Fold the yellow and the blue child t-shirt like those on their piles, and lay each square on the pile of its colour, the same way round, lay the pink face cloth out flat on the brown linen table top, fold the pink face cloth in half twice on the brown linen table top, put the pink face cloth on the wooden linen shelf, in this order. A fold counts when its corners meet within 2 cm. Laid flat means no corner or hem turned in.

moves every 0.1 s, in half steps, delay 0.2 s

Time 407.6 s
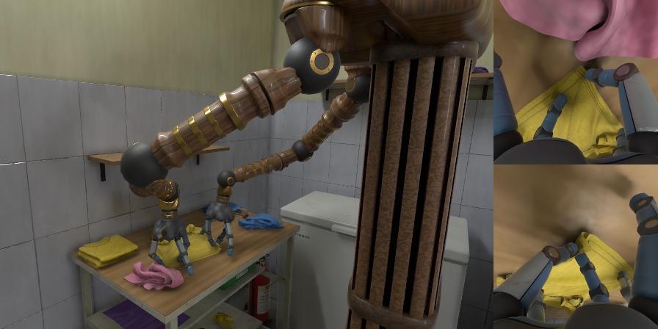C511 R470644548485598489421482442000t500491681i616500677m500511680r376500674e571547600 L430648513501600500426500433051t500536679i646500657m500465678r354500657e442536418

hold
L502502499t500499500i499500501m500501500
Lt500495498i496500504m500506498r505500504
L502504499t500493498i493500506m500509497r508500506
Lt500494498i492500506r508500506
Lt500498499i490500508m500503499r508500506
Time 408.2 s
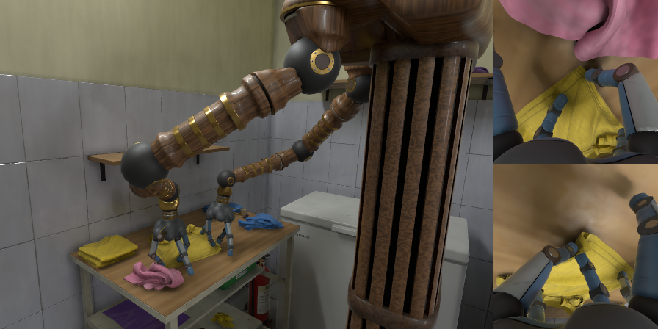C511 R470644549485598489421482442000t500491681i616500677m500511680r376500674e571547600 L430648513501600500426501433046t500533678i645500659m500468677r356500659e442536418

Lt500500501i494500504m500500501r508500506
Lt500502501i499500500m500498502
Li504500497m500496502r505500504
Lt500502501i509500494m500496502r501500501
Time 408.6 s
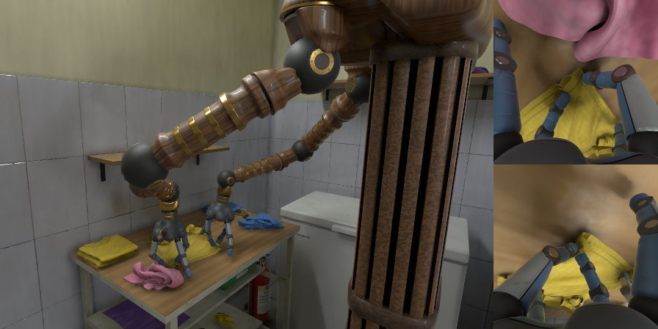C511 R470644548485598489421482442000t500491681i616500677m500511680r376500674e571547600 L430648513500600500426500433038t500529677i631500670m500472676r366500667e442536418

L502502499i511500492r497500498
Lt500502501i509500493m500496502r494500496
Li506500495r493500495
Lr494500496
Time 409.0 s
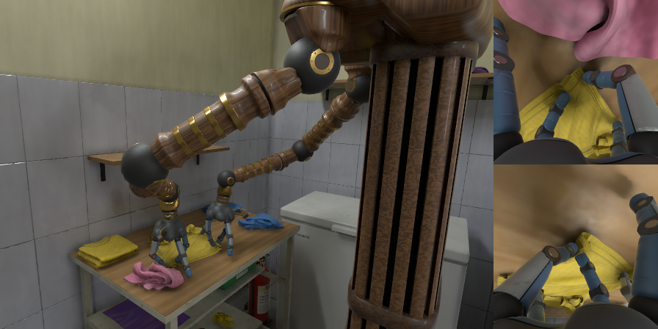C511 R470644549485598489421482442000t500491681i616500677m500511680r376500674e571547600 L430648513500600500426500433039t500530677i637500665m500472676r367500668e442536418

Li504500497r495500496
Lr496500497
Li504500496m500495502
Lr498500498
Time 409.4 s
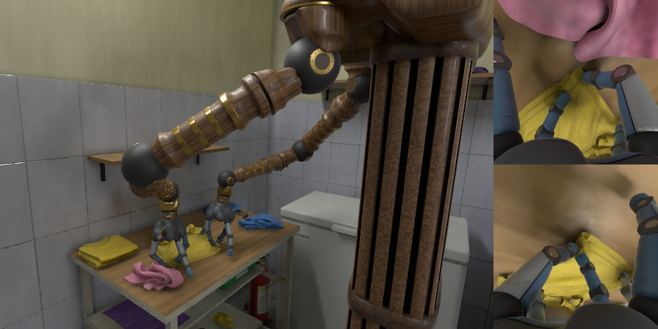C511 R470644548485598489421482442000t500491681i616500677m500511680r376500674e571547600 L430648513500600500426500433039t500530677i641500662m500472676r360500663e442536418

Li501500499r499500499
hold
Lt500503501r499500499
L504504499t500502501m500497502r499500499
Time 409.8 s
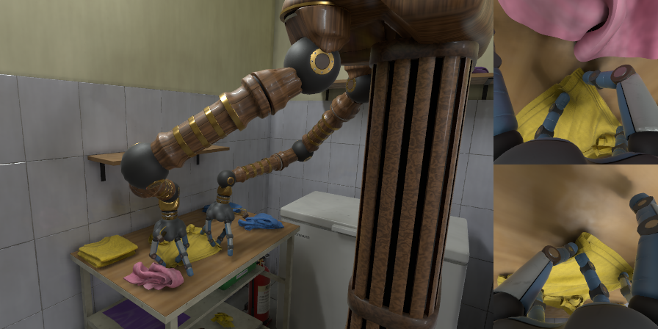C511 R470644548485598489421482442000t500491681i616500677m500511680r376500674e571547600 L430648513500600500426500433040t500530677i644500660m500471676r357500660e442536418

L506502501t500499500i498500502m500501500r501500501
L507502502t500496499i492500506m500505499r507500506
L508502504m500505498r508500506
L508502504t500496499i492500506r508500506
L508502504i492500505m500503499r508500506
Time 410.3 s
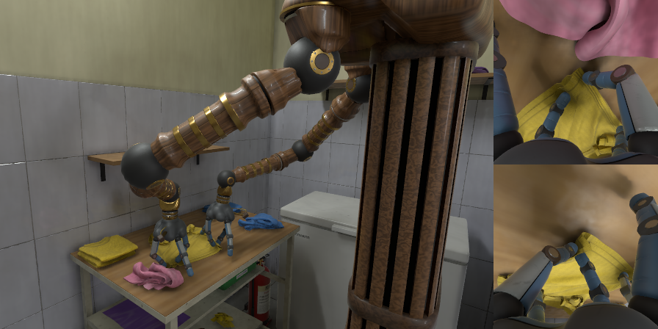C511 R470644548485598489421482442000t500491681i616500677m500511680r376500674e571547600 L431648513500600500426500433034t500528676i637500665m500475675r362500664e443536418

L508502504t500498500i492500505r508500505
L508502504i492500505r508500505
L508502504i492500505m500501500r508500505
L509502505t500499500i492500505m500501500r509500505
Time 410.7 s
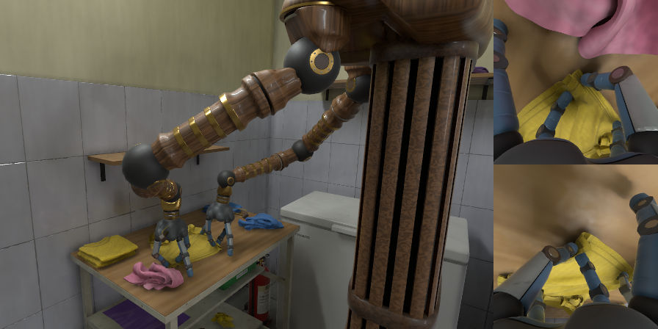C511 R470644548485598489421482442000t500491681i616500677m500510680r376500674e571547600 L431649514500600500426500433028t500525676i629500670m500478674r372500671e443536419

L509502505i491500505
L509502505t500499500m500501500
L509502505t500499500r504500501
L509502505i497500501r504500501
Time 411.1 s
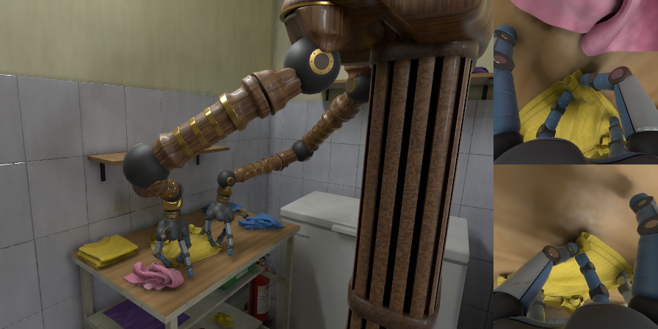C511 R470644548485598489421482442000t500491681i616500677m500510680r376500674e571547600 L432649515500600500426500433026t500524676i619500676m500479674r380500675e443536420

L509504505t500499500r504500502
L509502505m500501500
L511502504i499500500
Lt500499500
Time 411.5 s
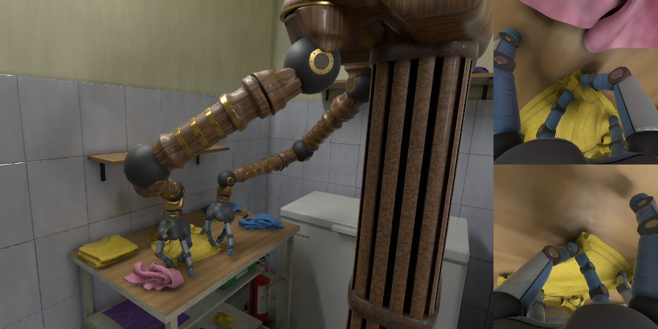C511 R470644548485598489421482442000t500491681i616500677m500510680r376500674e571547600 L434649516500600500426500433024t500523676i616500677m500480674r382501676e443537421

Lm500500501
hold
L504504499
Lt500499500m500501500
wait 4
L504498502
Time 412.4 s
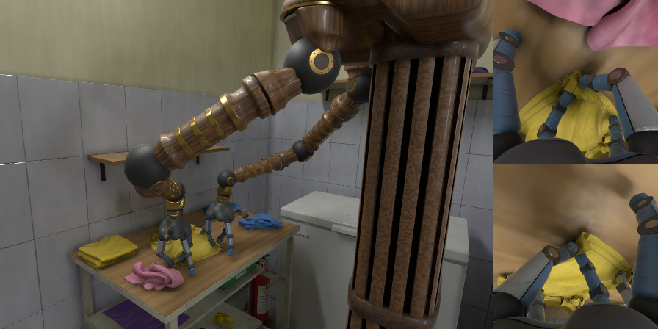C511 R470644548485598489421482442000t500491681i616500677m500510680r376500674e571547600 L434649516500600500426500433020t500521675i615500677m500482674r382501676e443537420

L504494502
L503490500t500499500
L502486499
L502486499m500501500
L502486499
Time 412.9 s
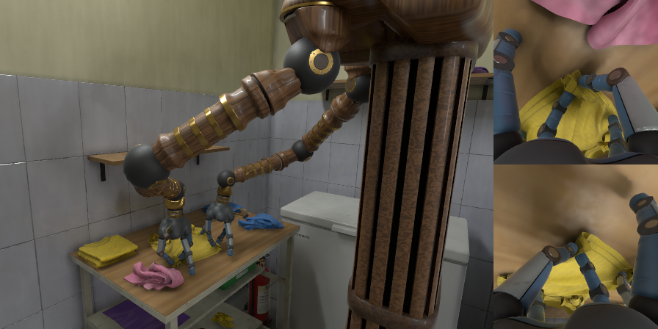C511 R470644549485598489421482442000t500491681i616500677m500510680r376500674e571547600 L434647516500600500426500433020t500521675i615500677m500482674r384500677e443536420

Lt500505504i531500481m500493505r470500480
Lt500502504m500496505
Lt500500503m500498504
Lt500496500m500503501
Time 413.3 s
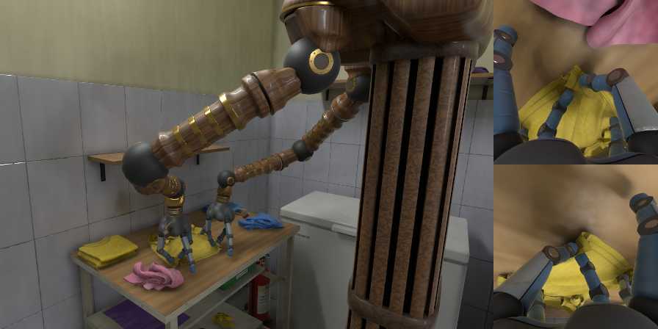C511 R470644549485598489421482442000t500491681i616500677m500510680r376500674e571547600 L434646516500600500426500433027t500524678i637500665m500478678r363500665e442535420

L502498499t500507500m500493500
L500496497t500514500m500486500
L500494497m500486500
L499492498
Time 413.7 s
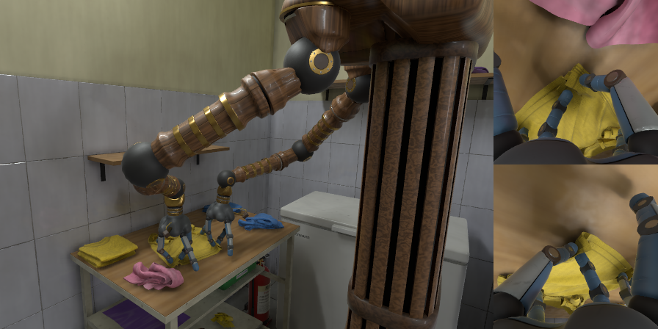C511 R470644549485598489421482442000t500491681i616500677m500510680r376500674e571547600 L434645516500600500426500433036t500528679i646500658m500473679r354500658e442535420

L498492497
L498492497
L498492497
L498492497
